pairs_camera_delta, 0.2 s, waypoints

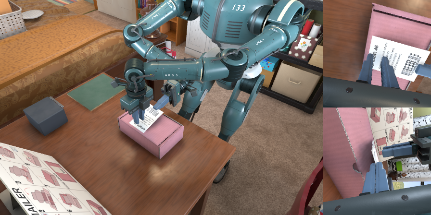R -19 0 922, -65 63 -42, -11 -63 -77, 0. L -83 40 862, 0 73 69, 66 -51 55, 16. Base. Camera 724, 0 -73 -68

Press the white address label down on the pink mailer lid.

R: position x=+2 y=+4 z=+7 grip=+1 | L: position x=+0 y=+14 z=+13 rotation rx=-0.1 ry=+0.0 rz=+0.1 | base forward=+0 left=+0 turn_left=+0.0
